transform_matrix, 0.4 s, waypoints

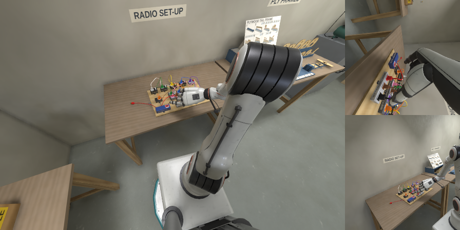R 548 -70 107, 72 19 -67, -15 98 12, 99, tips 21 -15 175, 21 149 176, 9 62 105, -14 57 94, -30 55 85. Base. Camera 12 138 715, 57 -14 -81, -25 -97 0
matrix: -0.681 -0.151 0.716 0.548 -0.017 0.981 0.191 -0.070 -0.732 0.118 -0.671 0.107; gripper: 0.099; thumb: 0.021 -0.015 0.175; index: 0.021 0.149 0.176; middle: 0.009 0.062 0.105; ring: -0.014 0.057 0.094; little: -0.030 0.055 0.085
base: 0.000 0.000 0.000

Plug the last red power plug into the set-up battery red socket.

matrix: -0.661 -0.165 0.732 0.543 -0.038 0.982 0.187 -0.054 -0.750 0.096 -0.655 0.130; gripper: 0.076; thumb: 0.021 0.001 0.177; index: 0.021 0.137 0.178; middle: 0.008 0.062 0.105; little: -0.030 0.055 0.084
